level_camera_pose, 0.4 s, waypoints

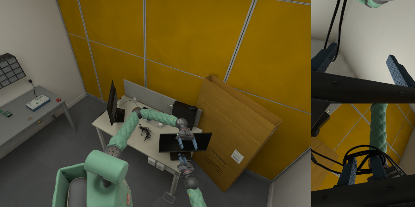R 223 1197 689, -22 -2 98, -82 -53 -20, 27. L 257 1055 673, 14 0 -99, 95 27 14, 97. Camera 1793, 2 69 72, 100 -3 0
R556799422478498598418447480027 L564764418514500401595527514097

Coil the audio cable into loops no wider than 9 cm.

R556799422479498598411458480027 L564766418514500401594533513099
